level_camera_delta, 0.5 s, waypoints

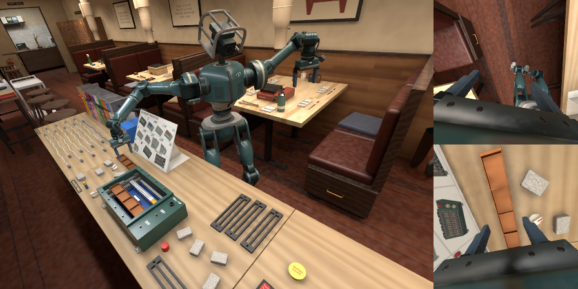R -646 721 1103, 0 100 0, -71 0 -71, 70. L 434 382 1140, 0 100 0, -95 0 -32, 110. Base. Camera 814, -5 54 84, 100 9 0

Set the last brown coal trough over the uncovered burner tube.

R500578500 B500500500
